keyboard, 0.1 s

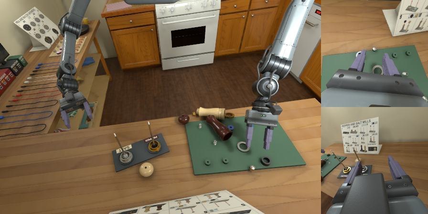R -382 499 451, 45 18 -87, -89 0 -46, 78. L 290 588 346, -18 71 -68, -97 0 25, 49. Base. Camera 686, -8 71 70, 99 11 0

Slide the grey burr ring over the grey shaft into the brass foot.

L> d13 f6 s9
